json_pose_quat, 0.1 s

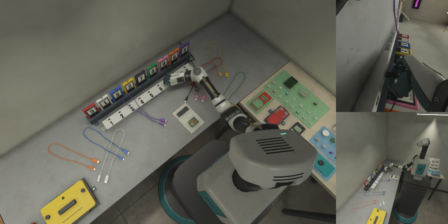R 630 -224 50, 87 12 -48, -6 99 13, 5, tips 15 33 106, 18 60 109, 6 45 63, -10 43 56, -22 42 51. Base. Camera 95 194 1143, 29 -24 -93, -62 -78 1
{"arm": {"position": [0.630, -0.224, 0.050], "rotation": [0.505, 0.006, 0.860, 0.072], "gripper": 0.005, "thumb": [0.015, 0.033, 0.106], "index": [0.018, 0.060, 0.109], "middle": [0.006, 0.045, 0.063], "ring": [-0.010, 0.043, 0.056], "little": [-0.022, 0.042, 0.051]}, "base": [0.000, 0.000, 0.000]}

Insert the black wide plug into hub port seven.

{"arm": {"position": [0.628, -0.224, 0.041], "rotation": [0.502, 0.008, 0.862, 0.075], "gripper": 0.000, "thumb": [0.020, 0.057, 0.091], "index": [0.024, 0.033, 0.088]}}
